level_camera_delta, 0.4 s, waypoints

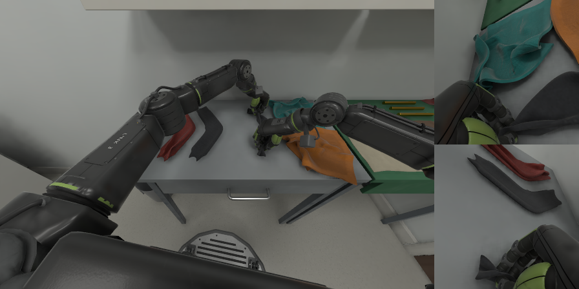R 165 405 325, 0 100 1, -87 0 50, 0, tips 16 43 122, 21 58 125, 4 58 124, -12 54 121, -28 57 109. L 175 407 525, 0 100 0, -92 0 -39, 1, tips 16 -43 122, 21 -59 125, 4 -59 124, -13 -55 121, -28 -57 109. Base. Head 10 50. Camera 1192, 0 77 64, 100 0 0

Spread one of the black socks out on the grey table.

R495477500500500500499t501509497i499492497m500498499r500500500l500500500 L495477500500500500499t501490496i499509497m500502499r500499500l500500500 B500500500
